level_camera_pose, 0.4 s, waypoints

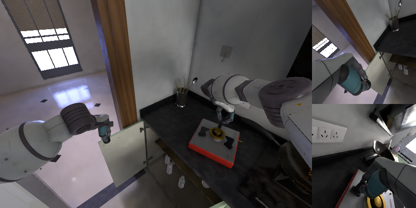R 446 614 667, 4 100 -4, 85 -6 -52, 3, tips 22 46 153, 29 69 154, 6 69 155. L -248 525 450, 1 100 0, 11 0 -99, 7, tips 21 -43 153, 30 -70 155, 6 -72 154. Base. Head 4 36. Camera 1548, 0 59 81, 100 0 0
R611654417504600496585494448003t500500500i500500500m500500500 L438631362501600500511500401007t500500500i500500500m500500500 B500500500 E500500

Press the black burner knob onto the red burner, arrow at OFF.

R611656417504600496585494448000t502512497i500492497m500496498 L438631362501600501511500401000t503485495i500512496m500504499
